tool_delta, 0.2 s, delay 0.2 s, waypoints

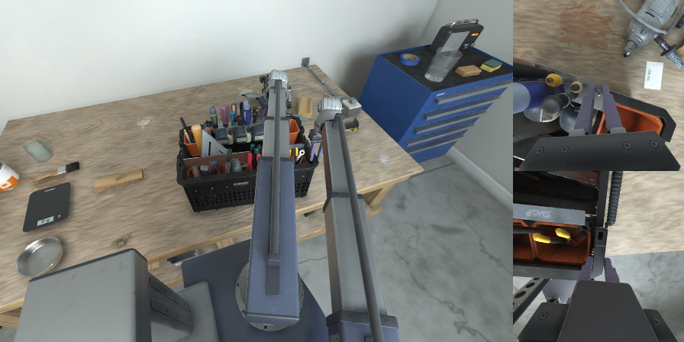R 237 695 626, 0 100 0, 99 0 16, 21. L 32 679 868, -19 93 30, 84 0 54, 15. Camera 934, 0 78 62, 100 0 0

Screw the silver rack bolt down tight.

R500501500500501500497 L499499499533500414500
